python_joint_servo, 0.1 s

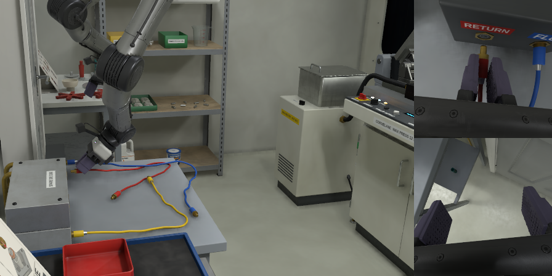R joints 61 -18 147 118 163 96 -171, 245 -277 195, 50 32 -81, 54 -84 0, 94. L joints 35 16 -121 76 -20 -67 -53, 336 82 56, 72 -4 -69, -5 -100 0, 15. Torso joints 743. Base. Camera 424 1609 666, -30 -90 -32, -95 30 3
right.servo_j([1.064, -0.307, 2.566, 2.063, 2.839, 1.668, -2.978])
right.gripper.move(0.094)
left.servo_j([0.619, 0.281, -2.118, 1.332, -0.354, -1.175, -0.925])
left.gripper.move(0.015)
torso.move(0.743)
base.move(0.000, 0.000, 0.000)

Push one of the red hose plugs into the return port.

left.servo_j([0.628, 0.283, -2.114, 1.327, -0.348, -1.164, -0.928])
left.gripper.move(0.001)
